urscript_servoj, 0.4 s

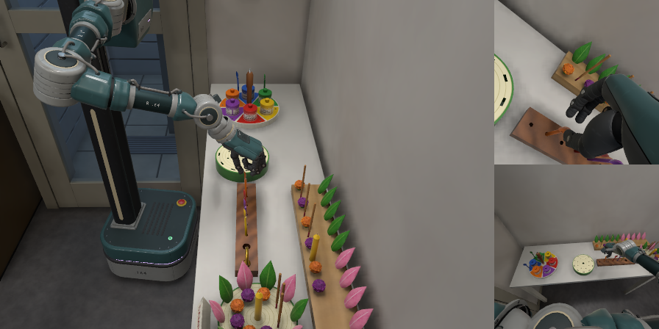R joints 72 87 -93 106 70 -35 21, 486 -399 127, 0 -1 -100, 99 13 0, 15, tips 15 31 124, 24 61 125, 6 61 125, -10 40 66, -21 39 60. Torso joints 748. Base. Camera 560 -1229 841, -7 76 -64, 99 10 2
servoj([1.2572, 1.5234, -1.6246, 1.8436, 1.2160, -0.6052, 0.3614])
rq_move(215)
set_thumb([0.015, 0.031, 0.124])
set_index([0.024, 0.061, 0.125])
set_middle([0.006, 0.061, 0.125])
set_ring([-0.010, 0.040, 0.066])
set_little([-0.021, 0.039, 0.060])
set_torso([0.748])
set_base([0.000, 0.000, 0.0000])

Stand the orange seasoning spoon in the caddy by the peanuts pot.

servoj([1.2349, 1.5120, -1.6356, 1.8280, 1.1981, -0.5745, 0.3736])
rq_move(251)
set_thumb([0.015, 0.038, 0.124])
set_index([0.024, 0.053, 0.125])
set_middle([0.006, 0.053, 0.125])
